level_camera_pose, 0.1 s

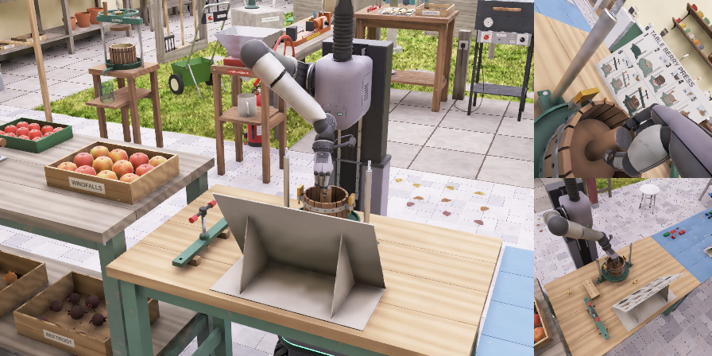R 162 794 1702, 2 100 -2, -19 -2 -98, 16, tips 12 20 104, 12 59 105, 6 37 53, -8 36 47. Base. Camera 938, -1 40 92, 100 2 0
R541699676502600498481498402016t500500500i500500500m500500500r500500500 B500500500

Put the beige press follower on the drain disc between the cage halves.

R540699675502600498481498402018t500498500i500502500
